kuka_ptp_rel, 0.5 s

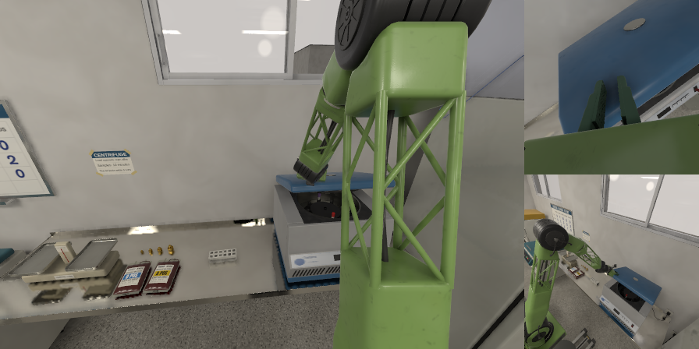R joints 11 16 127 -135 23 -32, 770 -208 550, 71 -42 -57, -51 -86 1, 20. Torso joints 834. Base. Camera 29 177 951, 89 -18 -43, -20 -98 0

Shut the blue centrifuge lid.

PTP_REL {A1 1.58, A2 5.32, A3 9.67, A4 -18.16, A5 13.11, A6 18.95}
GRIP(20.6)
